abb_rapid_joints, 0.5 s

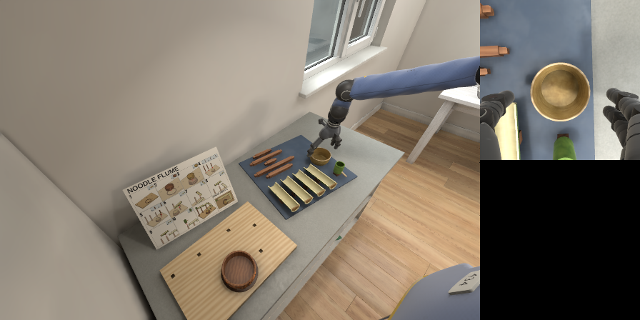R joints 98 68 -117 98 -65 -6 -135, 724 -590 879, 13 -4 -99, -26 -96 1, 142, tips 0 -83 177, 15 82 178, -15 81 178. Torso joints 761. Base. Camera 279 275 1678, 59 -41 -69, -62 -78 -7
MoveAbsJ [97.8,67.9,-116.7,98.3,-65.0,-6.0,-135.3], vmax, fine, tool0;
g_MoveTo 141.9;
Set_thumb [0.0,-82.8,176.5];
Set_index [15.2,81.8,178.1];
Set_middle [-15.2,81.2,177.9];
Set_torso [760.6];
Set_base [0.0,0.0,0.0];

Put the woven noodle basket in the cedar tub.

MoveAbsJ [94.5,67.1,-116.9,96.7,-61.4,-7.4,-135.8], vmax, fine, tool0;
g_MoveTo 126.7;
Set_thumb [0.0,-76.9,176.5];
Set_index [15.2,72.4,178.0];
Set_middle [-15.2,69.7,177.8];
